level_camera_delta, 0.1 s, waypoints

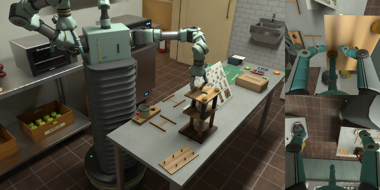R -355 394 1130, 0 100 0, 92 0 38, 142, tips 0 -82 147, 71 41 147, -71 41 147. L 315 700 1272, 0 100 -1, 98 0 -21, 39, tips 0 28 147, 24 -14 147, -23 -13 146. Base. Camera 1001, 0 51 86, 100 1 0

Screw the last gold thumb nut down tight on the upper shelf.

R499500500 L500500500500406501501t500501499i500500500m499499499 B500500500
